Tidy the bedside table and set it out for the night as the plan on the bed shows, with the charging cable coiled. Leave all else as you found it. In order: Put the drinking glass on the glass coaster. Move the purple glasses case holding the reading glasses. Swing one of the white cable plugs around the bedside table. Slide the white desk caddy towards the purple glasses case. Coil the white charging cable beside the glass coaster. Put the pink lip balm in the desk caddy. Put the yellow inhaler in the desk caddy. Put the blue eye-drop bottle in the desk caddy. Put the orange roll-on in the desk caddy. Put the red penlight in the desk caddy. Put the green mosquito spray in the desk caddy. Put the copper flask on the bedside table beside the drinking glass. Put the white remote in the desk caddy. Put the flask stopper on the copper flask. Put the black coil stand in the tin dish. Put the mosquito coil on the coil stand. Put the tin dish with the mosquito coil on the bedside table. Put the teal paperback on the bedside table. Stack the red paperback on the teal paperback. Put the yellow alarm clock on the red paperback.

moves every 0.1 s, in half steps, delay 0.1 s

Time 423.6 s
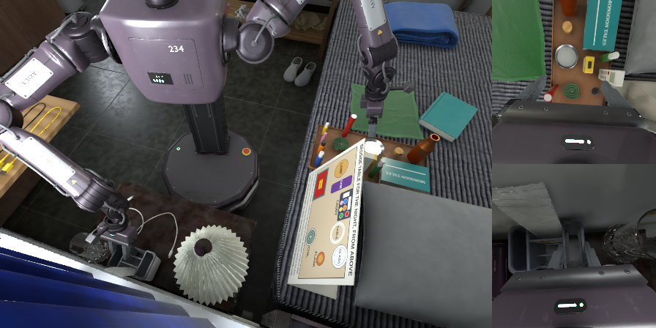C559 R391726293485585449404500529036e347617352 L611684403528596492470500405110e554556433

R544498495
R550498494
R546502493498502500500
R530508497498502500518
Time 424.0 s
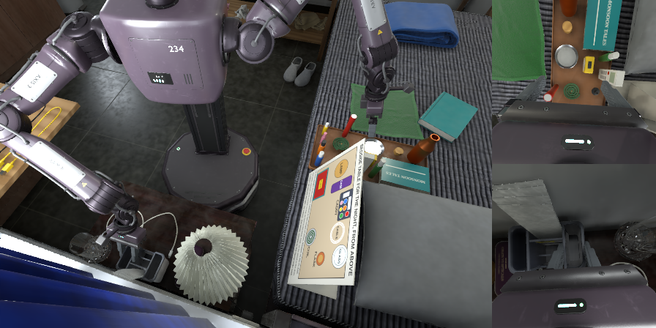C559 R399726292485585449404500529036e353619348 L611684403528596492470500405110e554556433

R515506501
hold
hold
hold
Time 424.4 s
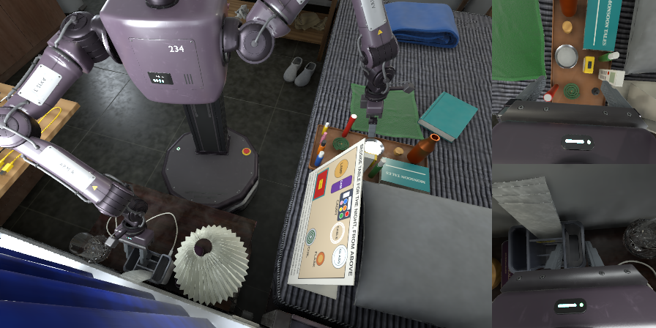C559 R405727291484585449404500529050e357622346 L611684403528596492470500405110e554556433

hold
hold
hold
R500486508
R502472518502498500500
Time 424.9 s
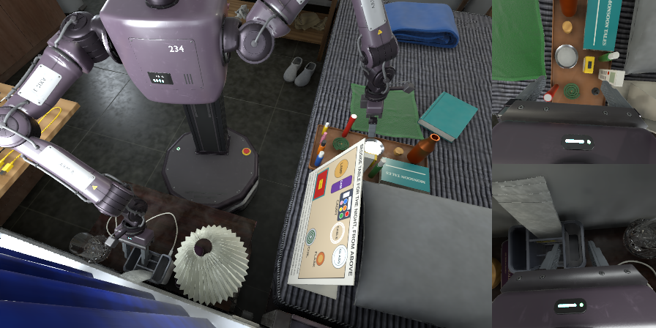C559 R405727292484585449404500529054e357622346 L611684403528596492470500405110e554556433

R503454530505490503500
R500442543509480504500
R489444556518464506500e457444517
R480452562525446508500
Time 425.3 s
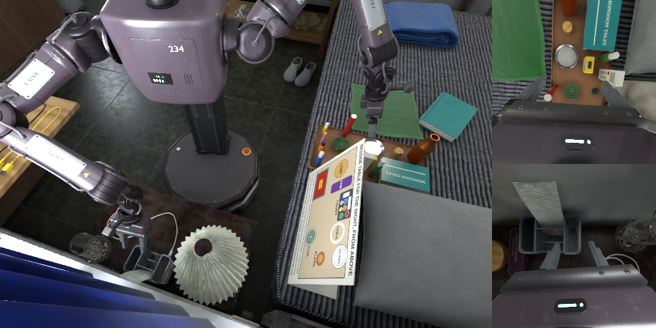C559 R405716299489587452402497518054e352616348 L611684403528596492470500405110e554556433

R474458562528438505500
R470460561530436503472
R465468558528434504500
R462480557528432504500
